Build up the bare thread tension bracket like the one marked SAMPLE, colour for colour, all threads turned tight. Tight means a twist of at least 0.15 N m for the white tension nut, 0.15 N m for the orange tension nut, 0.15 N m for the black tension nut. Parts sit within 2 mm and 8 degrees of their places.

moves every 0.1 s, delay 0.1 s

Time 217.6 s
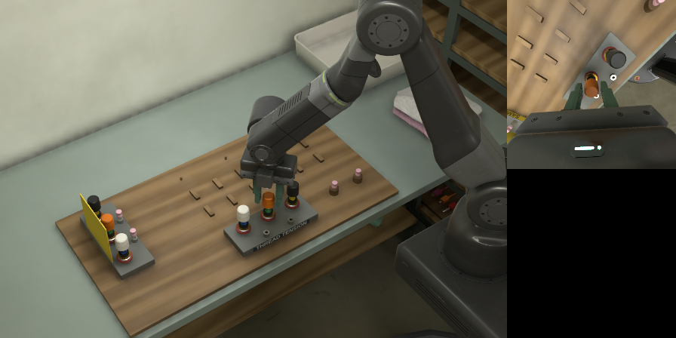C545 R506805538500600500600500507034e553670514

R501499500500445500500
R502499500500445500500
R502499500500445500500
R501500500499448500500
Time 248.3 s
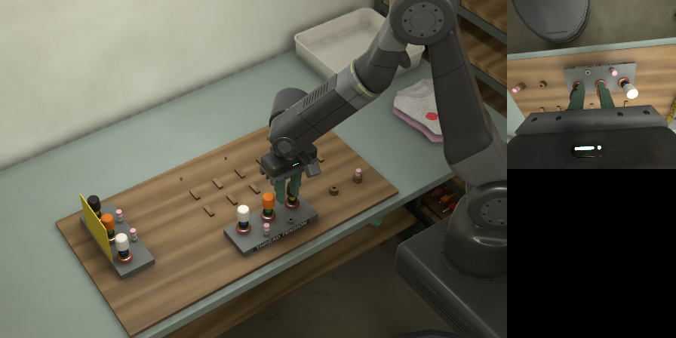C545 R520797538499600499417499444025e568662514

R541503535
R541503534
R541503534
R540504535
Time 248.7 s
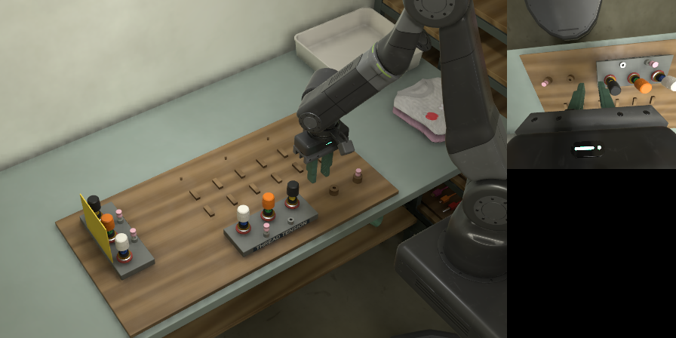C545 R540798555499600499417499444025e574660522

R540508534
R538512533
R531517526
R521520519
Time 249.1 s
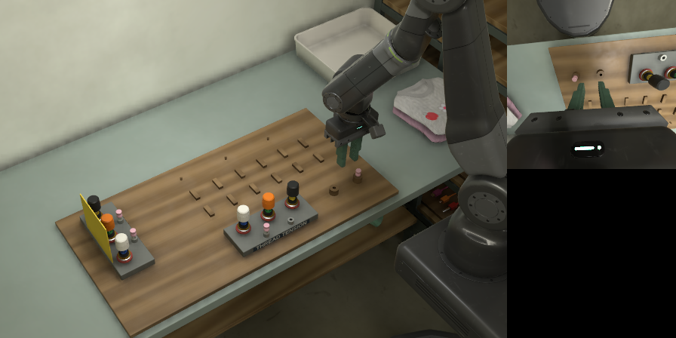C545 R554802568499600499417499444025e576662533

R511519510
R505515504
R502509500
R501504500
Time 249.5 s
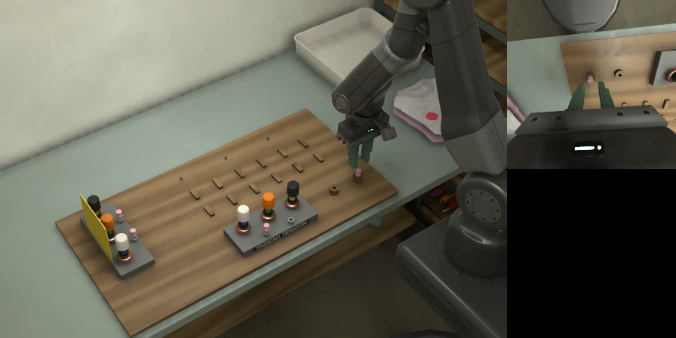C545 R559810572500600500417499444025e572666539

hold
hold
R500500499
hold
hold
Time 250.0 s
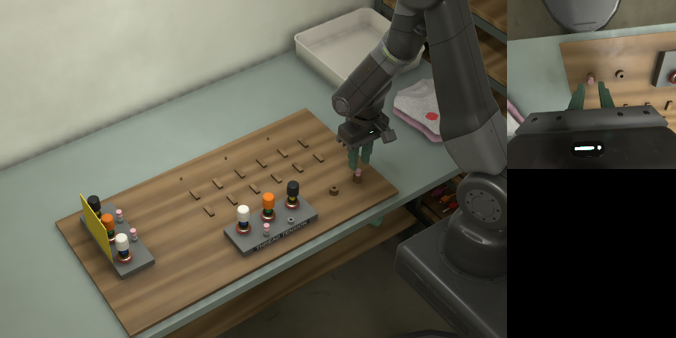C545 R558810572500600500417500444025e572666539

hold
R502507499
R502515499
R501516500
R501513500
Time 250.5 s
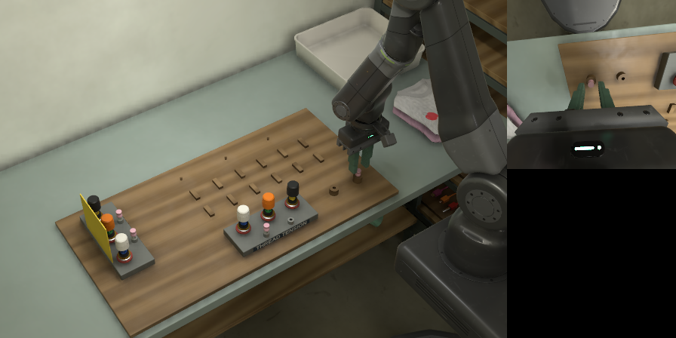C545 R559815572500600500417500444025e568669543

R501509499
R501505499
hold
R500500500
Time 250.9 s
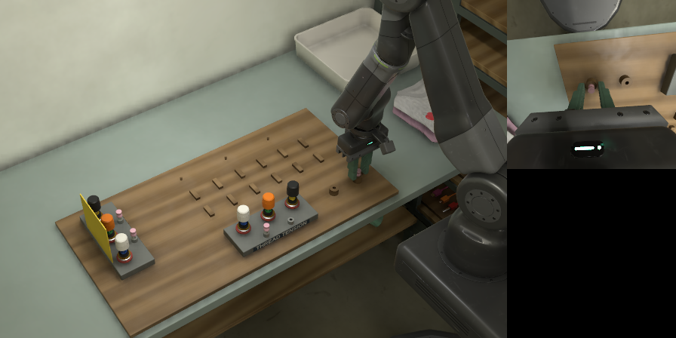C545 R559818572500600500417500444025e566671545

R500500500500500500484
hold
hold
hold
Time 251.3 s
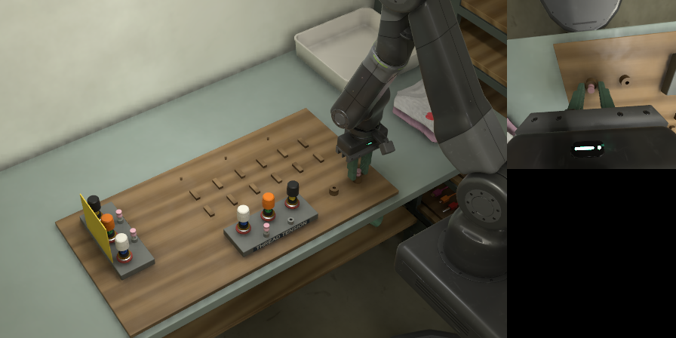C545 R559818572500600500417500444025e565671545

hold
hold
hold
hold
R501488499
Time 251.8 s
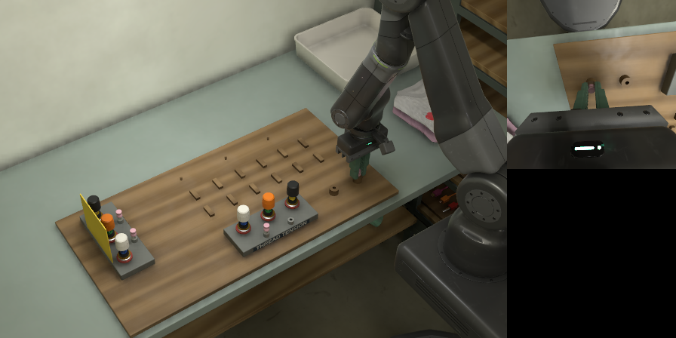C545 R559818572500600499417500444012e565671545

R499475497
R490469489
R478469479
R470475472
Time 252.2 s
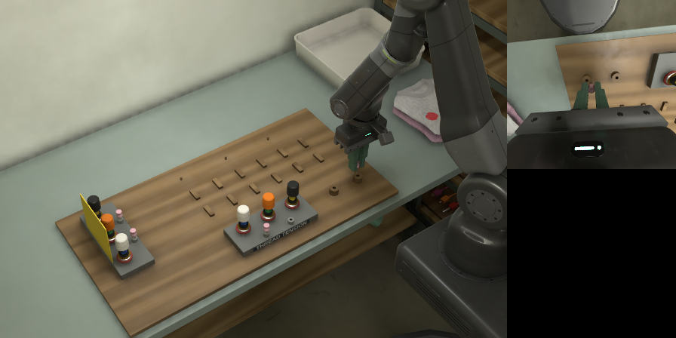C545 R552805565500600500417500444012e573664533

R467482468
R465486468500500500500
R464487467
R464489467
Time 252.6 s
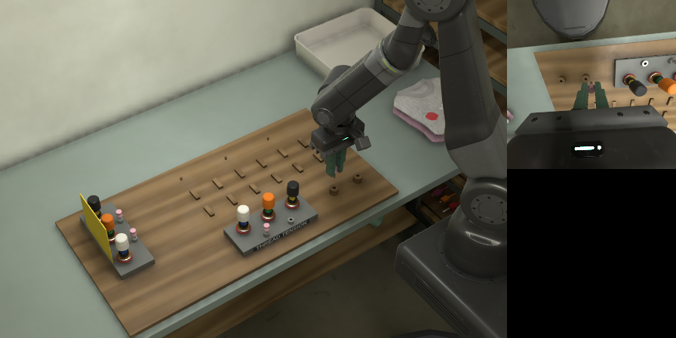C545 R537799551500600500417501444012e572661521

R464492467
R464500467
R466509469
R475518477
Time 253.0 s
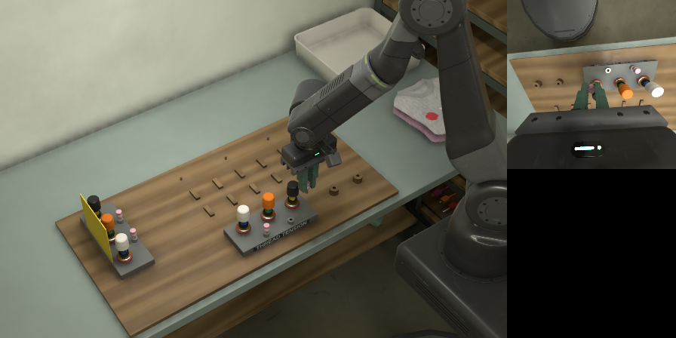C545 R523799539500600501417501444012e566663513

R484523485
R493521493
R498516498
R501509500
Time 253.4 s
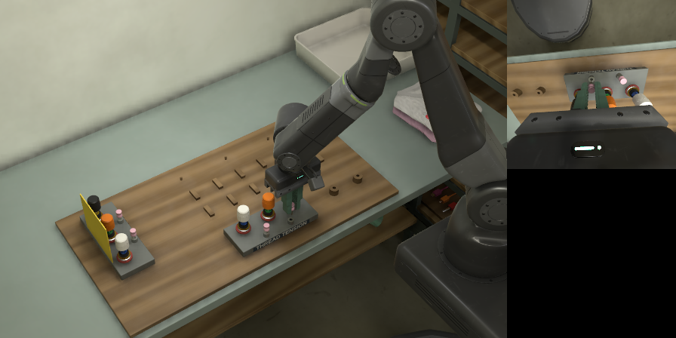C545 R519808534500600500417500444012e556668512

R501504500
hold
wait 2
R501500500
R501502500
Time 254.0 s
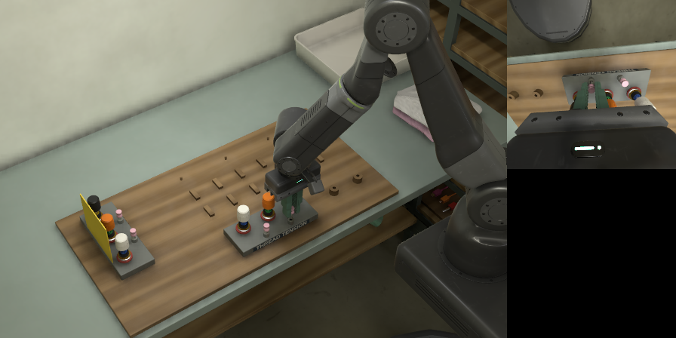C545 R519809534500600500417500444012e555668513

R501503500
R501504500
R501505500
R501506500
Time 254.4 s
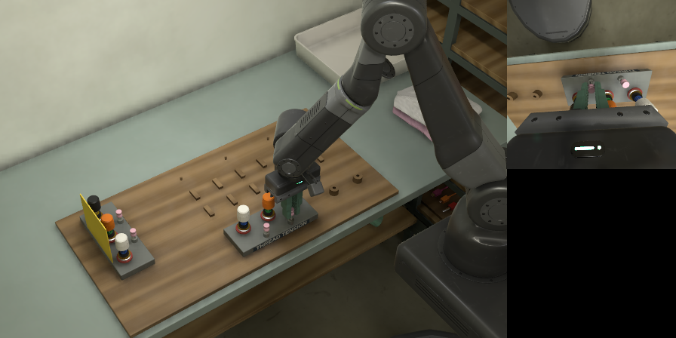C545 R518811534500600500417500444012e553670513

R501505500
R501503500
R501501500
hold
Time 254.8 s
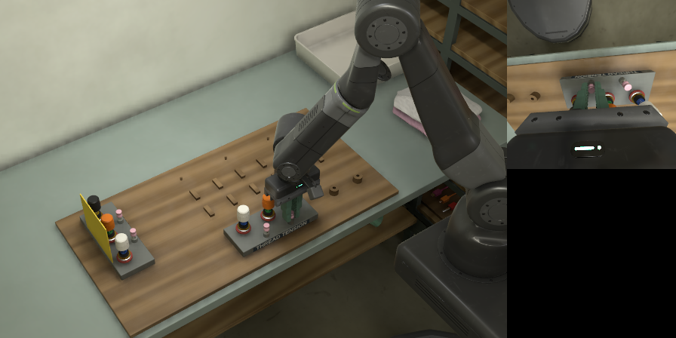C545 R518813534500600500417500444012e552671513

hold
R501500500500500500509
hold
hold
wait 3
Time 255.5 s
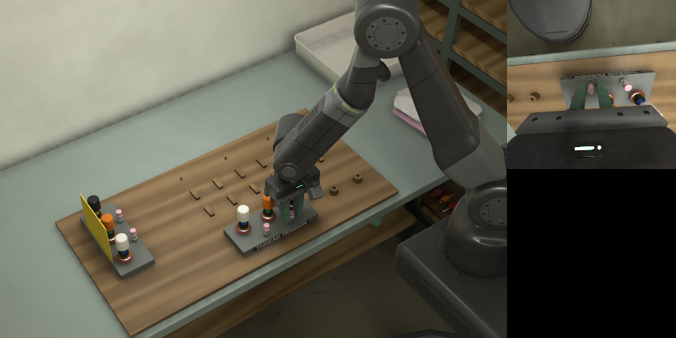C545 R518813534500600500417500444021e552671513

hold
hold
hold
R501488500
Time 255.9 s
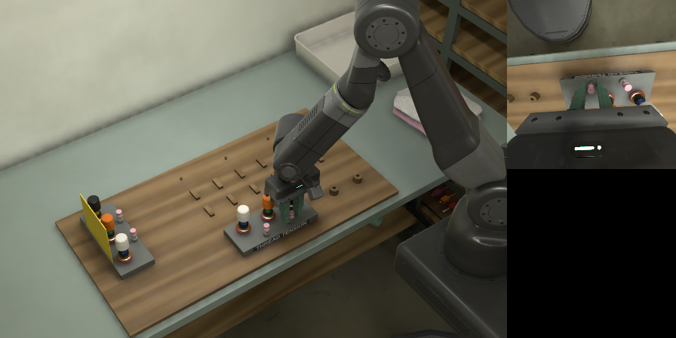C545 R518813534500600500417500444021e552671513

R501474500
R502461500
R504453499500500500540
R508450498500500500540
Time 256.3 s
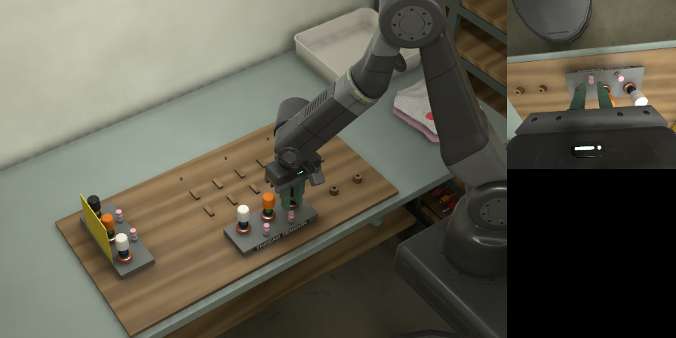C545 R519798534500600500417500444021e566662511

R513452496500500500540
R522457493500500500540
R530463490500500500540
R532473490500500500540
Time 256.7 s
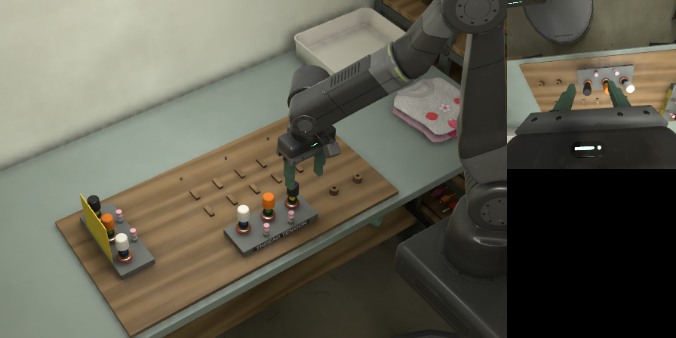C545 R528779531499600500417500444080e589654507

R529483491500500499530
R521494494
R513502496
R506504498
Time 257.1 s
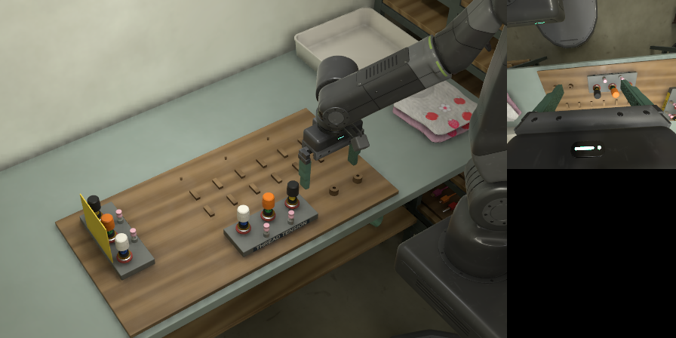C545 R538775528500600500417500444110e600652505

hold
hold
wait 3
R501500501
hold
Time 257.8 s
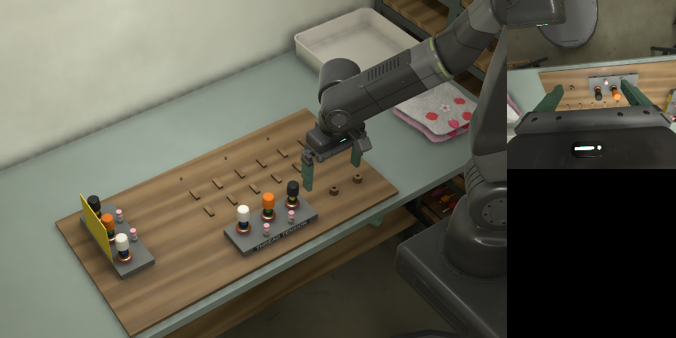C545 R538775528500600500417500444110e600652505

hold
hold
hold
hold
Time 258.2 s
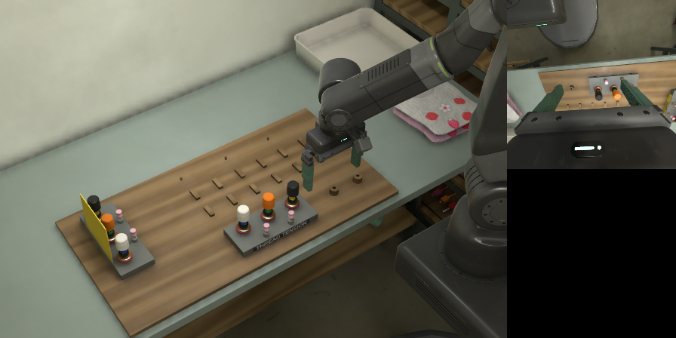C545 R538775528500600500417500444110e600652505

hold
hold
hold
hold
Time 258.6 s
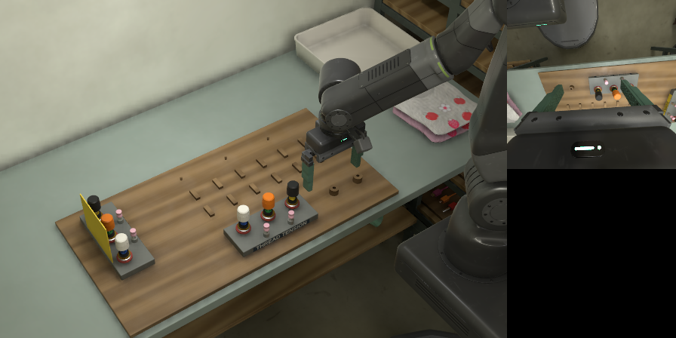C545 R538775528500600500417500444110e600652505

done
